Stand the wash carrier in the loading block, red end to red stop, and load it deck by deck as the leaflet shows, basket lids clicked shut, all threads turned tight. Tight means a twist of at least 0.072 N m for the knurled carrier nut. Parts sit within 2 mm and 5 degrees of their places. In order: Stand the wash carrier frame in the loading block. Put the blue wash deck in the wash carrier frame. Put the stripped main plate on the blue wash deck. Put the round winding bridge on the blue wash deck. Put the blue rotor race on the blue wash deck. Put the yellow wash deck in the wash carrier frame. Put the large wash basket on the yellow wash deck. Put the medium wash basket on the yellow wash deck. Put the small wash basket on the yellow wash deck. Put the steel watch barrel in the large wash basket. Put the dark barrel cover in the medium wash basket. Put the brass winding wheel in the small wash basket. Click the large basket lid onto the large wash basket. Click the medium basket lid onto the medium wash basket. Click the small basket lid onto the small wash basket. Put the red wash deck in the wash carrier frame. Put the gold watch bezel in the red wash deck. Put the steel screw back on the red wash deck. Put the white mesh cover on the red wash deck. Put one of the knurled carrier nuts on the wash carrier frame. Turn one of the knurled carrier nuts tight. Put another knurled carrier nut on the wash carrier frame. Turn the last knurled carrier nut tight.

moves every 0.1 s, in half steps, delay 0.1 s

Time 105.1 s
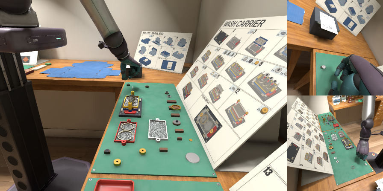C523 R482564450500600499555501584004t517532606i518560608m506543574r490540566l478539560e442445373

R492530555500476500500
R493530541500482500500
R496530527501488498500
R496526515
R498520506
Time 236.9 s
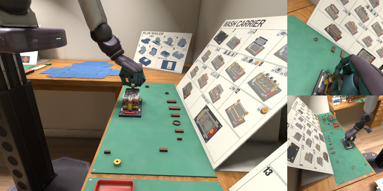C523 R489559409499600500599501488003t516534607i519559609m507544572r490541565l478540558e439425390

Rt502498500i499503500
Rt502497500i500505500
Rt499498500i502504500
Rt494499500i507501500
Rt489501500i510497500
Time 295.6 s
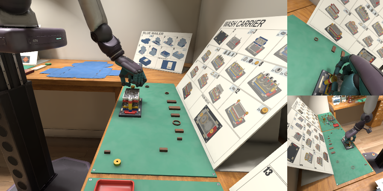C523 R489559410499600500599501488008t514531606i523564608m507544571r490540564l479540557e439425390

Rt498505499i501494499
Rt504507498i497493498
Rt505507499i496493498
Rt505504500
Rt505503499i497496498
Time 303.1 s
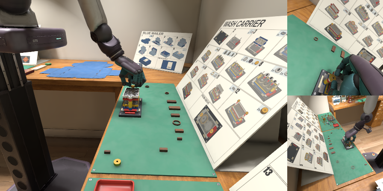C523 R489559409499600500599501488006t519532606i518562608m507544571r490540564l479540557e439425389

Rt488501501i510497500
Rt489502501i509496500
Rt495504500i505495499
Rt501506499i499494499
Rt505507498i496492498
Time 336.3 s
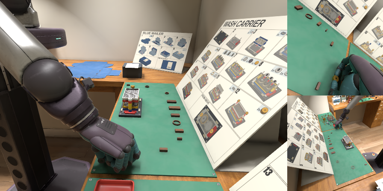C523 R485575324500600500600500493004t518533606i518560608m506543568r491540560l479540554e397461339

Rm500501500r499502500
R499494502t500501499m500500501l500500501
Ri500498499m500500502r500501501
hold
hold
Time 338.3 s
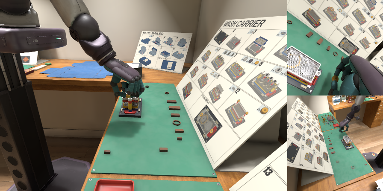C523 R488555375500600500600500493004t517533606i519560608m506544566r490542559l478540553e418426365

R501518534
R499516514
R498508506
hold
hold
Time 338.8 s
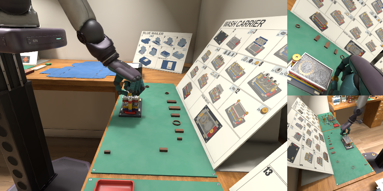C523 R488558383500600500600500493004t517533606i518559607m506544565r490542558l478541552e424427369

hold
hold
hold
hold
R498500499
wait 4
R500500500
R500502500498502499500
R500506500
R499508502
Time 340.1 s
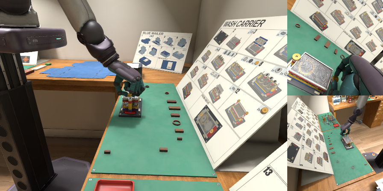C523 R488558382500600500600500493004t517533606i518559607m506544565r490542558l478541552e425427369

R497508500500500500500
R497506500
Ri500497499m500500499
Rt500501500i500499500m500500499
Rt500499500i500501500m500500501
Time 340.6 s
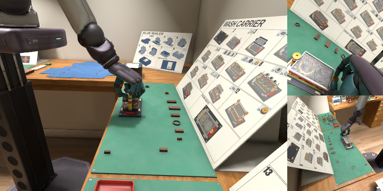C523 R489560382500600500600500493004t517533606i518560608m506544565r490542558l478541552e426428369

Rt500496502i500503500m500500501
Rt500496500i500504499
hold
Rt500499499m500500501r500499501l500500501
Ri499501501m500499505r500500502
R500498500m500500506r500497504l501497503
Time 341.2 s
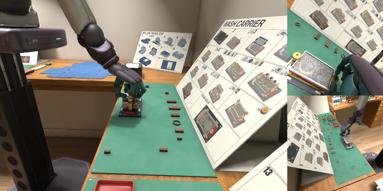C523 R488560382500600500600500493010t517528607i518564607m506544566r490542558l478541552e426429369

R500494500m500500506r500497504l501498504
R497492500m500500504r500498504l500499503
R497492500m500500502l500500502
Rm500500502r500500502l500500502
Rr500500502
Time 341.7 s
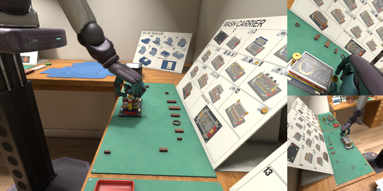C523 R488559382500600500600500493010t517528607i517565608m506543573r490539563l478539557e425428369

Rl501500502
Rr500501501
Rr500501501
Rt500505500i501495500
hold
Ri501495500
Rt500502500i500495500
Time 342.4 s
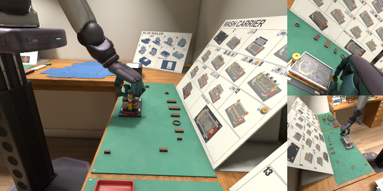C523 R488559382500600500600500493005t517532607i518561608m506543574r490540566l479539559e425428369

Rt500499499i500498499m500500499
Rt501501498i501496497m500500497r500500497l500500498
Ri501497497
Rt501504498i501496498m500500497r500500497l501500497
Rt500503499m500500497r500500497
Rm500500497r500500497l501500498
Rm500500497r500500497l500500498
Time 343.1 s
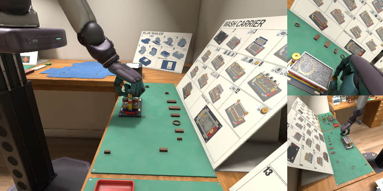C523 R489559382500600500600500493004t518533606i519560608m506543570r490540562l479539556e425428369

Rm500500497r500500497l500500498
Rm500500497r500501498l500501498
hold
Rm500501498r499501499l500501499
hold
hold
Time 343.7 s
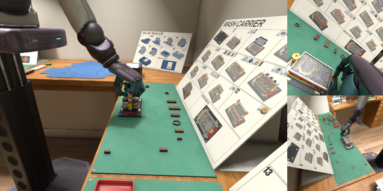C523 R488559382500600500600500493004t518533606i519560608m506544565r490541558l479540553e425428369

Rr500501499l500501499
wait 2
Ri500499499m500500501r500499502l500499501
Rt500498500i500504500m500500502r500499503l500499502
Rt499498500i501505500m500500503r500499503l500499503
Rt496498500i505503500m500500503r500500503
Rt492500500i508499500m500500503l501500502
Rt490502500i510496500r500500502l501500502
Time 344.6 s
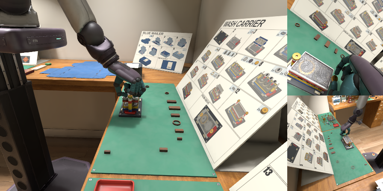C523 R488559382500600500600500493008t517531606i520564608m506544567r490540561l478540555e425428369

Rt492503500i506496500m500500502
Rt497504500i501495500r500500501
Rt502506499i497494498r500500501l500500501
Rt505507499i496493498m500500501
Rt505505499
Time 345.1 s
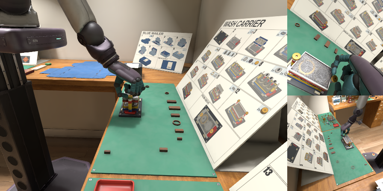C523 R488559382500600500600500493001t508535606i528558608m506544570r490540563l479540557e425428369

Rt505503499i497496499r500500501
Rt505503498i496496498
Rt506503498i496497498
Rt506503498i495497498m500500501
Rt507503498l500500501
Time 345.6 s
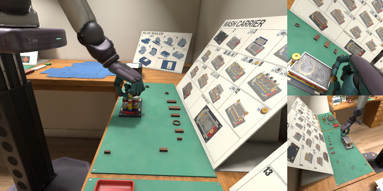C523 R489559382500600500600500493001t511535606i525558608m506544571r490540564l479540558e425428369

Rt507504497i496496497
Rt507504498i497495497
hold
Rt503499500i498500500
Rt502498499i499504499
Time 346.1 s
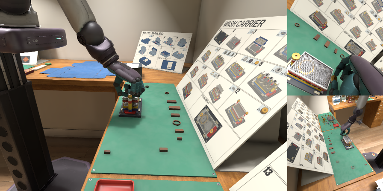C523 R488559382500600500600500493003t518534606i518560608m506544572r490540564l478540558e425428369

Rt501497499
Rt498498500i503503500
Rt492499500i507500500
Rt489502500i511497500
Rt489502500i509496500
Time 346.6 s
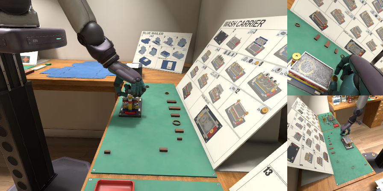C523 R488559382500600500600500493008t516531606i521564608m506544572r490540564l478540558e425428369

Rt495504500i504495499
Rt501505500i499494499
Rt505507499i496493498
Rt506506499i496494499
Rt504504499
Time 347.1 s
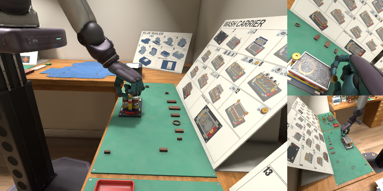C523 R488559382500600500600500493000t509536606i528557607m506544572r490540564l478540558e425428369

Rt504503498i496496498
Rt505503498i496497498
Rt506503498i495497498
Rt507503498
Rt507504497i495496497
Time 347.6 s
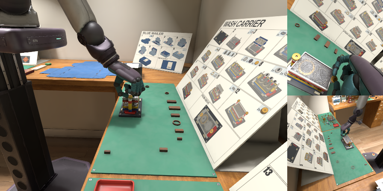C523 R489559382500600500600500493001t511535606i524558608m506544572r490540564l478540558e425428369

Rt507504497
Rt506504497
Rt503499499i499499499
Rt501498499i499502499
Rt501497500i499505500
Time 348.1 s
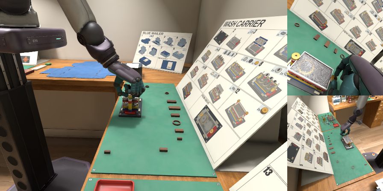C523 R488559382500600500600500493004t519534606i518560608m506544572r490540564l478540558e425428369

Rt499498500i501504500
Rt495499500i505502500
Rt490501500i509498500
Rt488502500i510496500
Rt492503500i506495500
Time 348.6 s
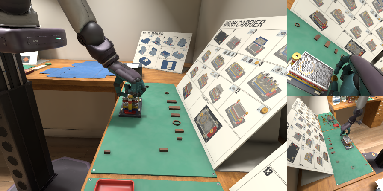C523 R488559382500600500600500493008t514531606i523564608m506544572r490540564l478540558e425428369

Rt498505500i501494499
Rt503507499i497493498
Rt505507499i496493498
Rt505504499
Rt505503499i496496498
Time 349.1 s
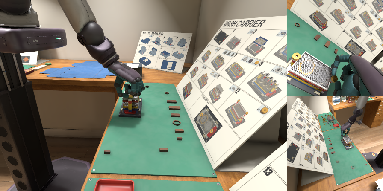C523 R488559382500600500600500493000t508537606i527557608m506544572r490540564l478540558e425428369

Rt506503498
Rt506503498i495496497
Rt507503498i496496497
Rt507504497i496496497
Rt506504497i496496497
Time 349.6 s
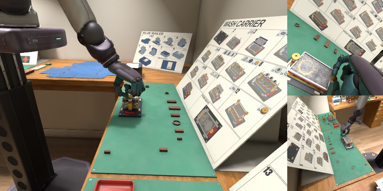C523 R489559382500600500600500493002t513534607i523559609m506544572r490540564l478540558e425428369

Rt505504497
Rt504504498
Rt502499500i499501500
Rt502497500i499504500
Rt501497500
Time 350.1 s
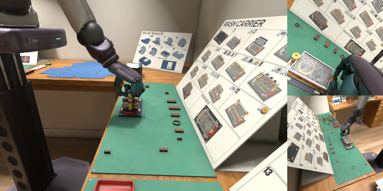C523 R488559382500600500600500493003t518534606i519560608m506544572r490540564l478540558e425428369

Rt497498500i503503500
Rt492500500i508500500
Rt489502500i511497500
Rt490503500i508496499
Rt495504500i503495499
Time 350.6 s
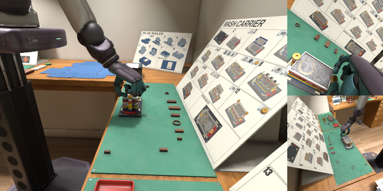C523 R488559382500600500600500493007t512532606i525563608m506544572r490540564l478540558e425428369

Rt501506499i498494498
Rt505507498i496492498
Rt505505499i496494499
Rt505503499i497496499
Ri496497498
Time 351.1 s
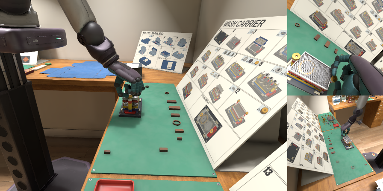C523 R489559382500600500600500493000t509537606i527557607m506544572r490540564l478540558e425428369

Rt506503498i496497498
Rt506503498i495497498
Rt507503498
Rt507504498i496496498
Rt506504498
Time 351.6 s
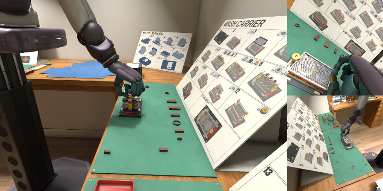C523 R488559382500600500600500493002t513535606i522559608m506544572r490540564l478540558e425428369

Rt506504498
Rt503499499i498500499
Rt503498499i499503499
Rt502497499i499505499
Rt499498500i502504500
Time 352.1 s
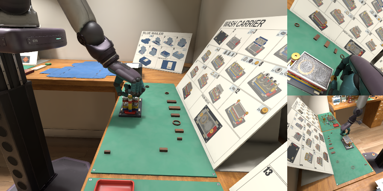C523 R488559382500600500600500493005t518533606i518561608m506544572r490540564l478540558e425428369

Rt493499500i506501500
Rt489501500i510498500
Rt488503500i509496500
Rt493504500i505495500
Rt500505500i500494499
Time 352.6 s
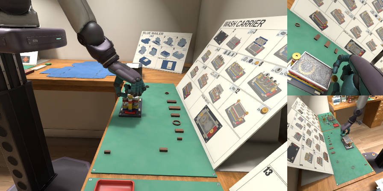C523 R488559382500600500600500493006t509532606i527562608m506544572r490540564l478540558e425428369

Rt504507499i496493498
Rt505507499i496493498
Rt505504499i497496499
hold
Rt506503498i496497498
